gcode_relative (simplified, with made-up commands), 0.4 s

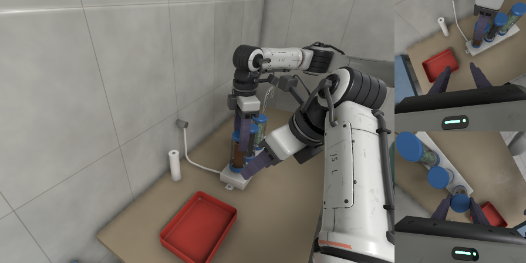R 517 -5 157, 0 0 -100, -55 84 0, 54. L 430 154 208, 45 -23 -86, -47 -88 0, 60. Base. Camera 372 557 549, 40 -75 -53, -89 -46 -2

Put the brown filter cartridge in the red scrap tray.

T1 G91 G1 X-0.4 Y0.6 Z51.0 A0.0 B0.0 C0.2 S44.2
